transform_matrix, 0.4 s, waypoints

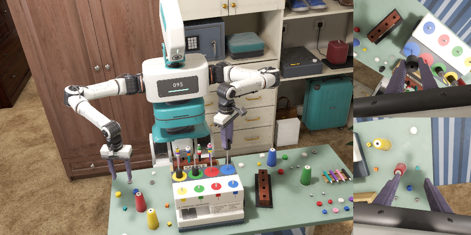R 465 -314 232, 1 0 -100, -27 -96 0, 61. L 472 169 346, 0 0 -100, 70 -71 0, 30. Base. Camera 1663 -105 1270, -84 5 -54, 11 99 -9
right matrix: 0.963 -0.268 0.006 0.465 -0.268 -0.963 -0.003 -0.314 0.007 0.002 -1.000 0.232; gripper: 0.061
left matrix: 0.712 0.703 0.002 0.472 0.703 -0.712 0.002 0.169 0.003 0.000 -1.000 0.346; gripper: 0.030
base: 0.000 0.000 0.000

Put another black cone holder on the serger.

right matrix: 0.963 -0.268 0.006 0.465 -0.268 -0.963 -0.004 -0.313 0.007 0.002 -1.000 0.232
left matrix: 0.712 0.702 0.002 0.471 0.702 -0.712 0.002 0.169 0.003 0.000 -1.000 0.277; gripper: 0.024
